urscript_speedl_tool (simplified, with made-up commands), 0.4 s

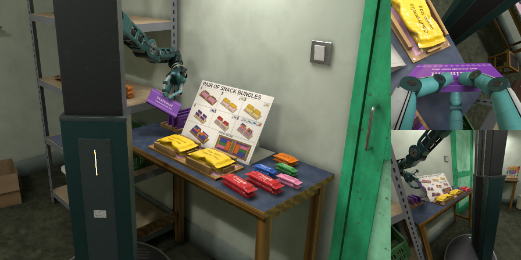R -130 534 1925, -36 65 -67, -93 -21 29, 14, tips 0 -14 151, 12 7 151, -16 9 152. Base. Camera 730, 0 34 94, 100 -1 0

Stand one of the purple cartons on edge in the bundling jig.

speedl(in_tool([0.040, -0.207, 0.151, 0.56, -0.17, 0.97]), a=5)
rq_move(254)
set_thumb([0.000, 0.000, 0.000])
set_index([0.000, 0.000, 0.000])
set_middle([0.000, 0.000, 0.000])
set_base([0.000, 0.000, 0.000])
